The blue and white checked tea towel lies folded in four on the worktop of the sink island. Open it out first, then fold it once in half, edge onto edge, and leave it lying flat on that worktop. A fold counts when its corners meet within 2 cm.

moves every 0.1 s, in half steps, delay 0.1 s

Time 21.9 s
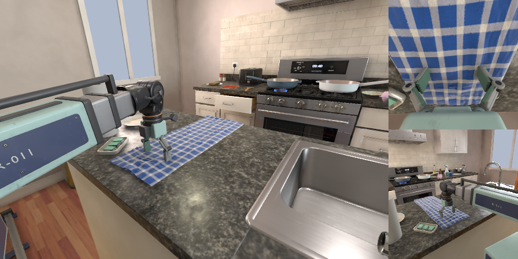C522 R464582389500600500578500438096e453527366

R460502447
R458502447
R460498451
R473474464
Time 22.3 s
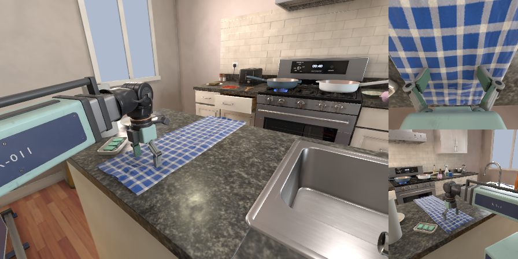C522 R457582380500600500578500438096e447527357

R487448485500502500490
R503436520500502500460
R510442551500500502460
R518462582498500502464
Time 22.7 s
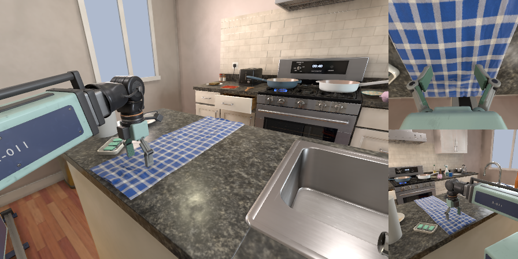C522 R454575376501600501578500437080e444522353

R523478600
R524490610
R524496612
R526496614
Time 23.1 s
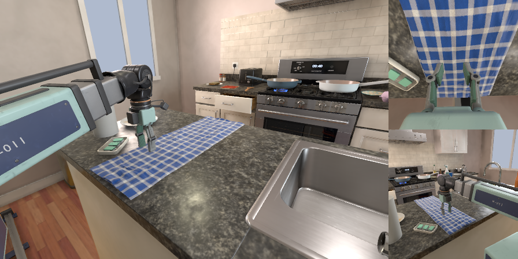C522 R457570392500600500578500437044e448518369

R526496612
R526496614
R524496612
R524496614
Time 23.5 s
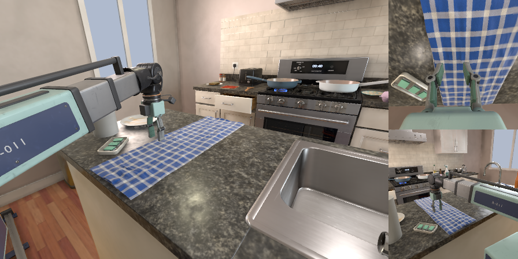C522 R462569411500600499578500437044e453516388

R524496608
R518496576
R509498539
hold
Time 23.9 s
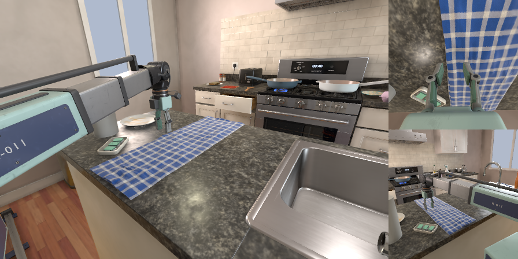C522 R466569429500600499578500437044e457515406

hold
R500500500
hold
R504512502
R509534509
